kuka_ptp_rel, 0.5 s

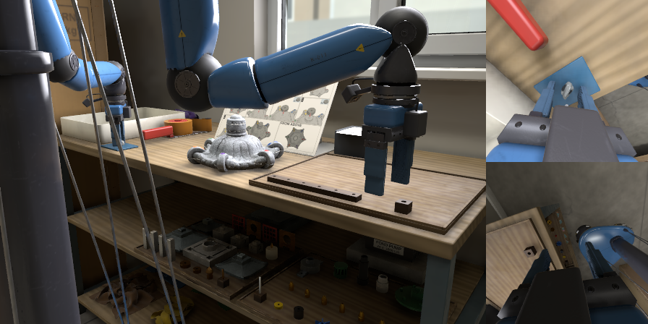R joints 76 -5 114 0 -109 36, 159 -525 99, 0 0 -100, -93 37 0, 71. L joints 20 18 72 0 -90 -79, 517 373 21, 0 0 -100, -86 -51 0, 46. Torso joints 734. Base. Camera -498 -594 296, 87 43 -25, 44 -90 -1

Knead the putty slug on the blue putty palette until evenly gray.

R: PTP_REL {A1 -0.12, A2 -0.04, A3 0.04, A4 -0.04, A5 0.01, A6 0.10}
L: PTP_REL {A1 -0.10, A2 0.28, A3 -0.60, A4 -0.19, A5 0.12, A6 56.39}
L: GRIP(11.0)
